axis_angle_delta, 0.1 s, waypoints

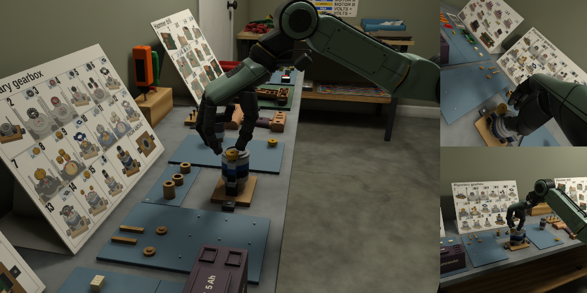R 586 -53 109, 0 1 -100, 100 -8 0, 26, tips 20 34 149, 31 79 150, 8 78 150, -13 48 80. Camera 754 659 437, -19 -89 -42, -98 21 0

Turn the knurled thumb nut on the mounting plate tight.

position: 1.2 1.6 0.0; rotation: 0.25 -0.97 -0.05 0.6; gripper: 2.5; thumb: 0.0 0.0 0.0; index: 0.0 -0.1 0.0; middle: 0.0 0.0 0.0; ring: 0.0 0.0 0.0
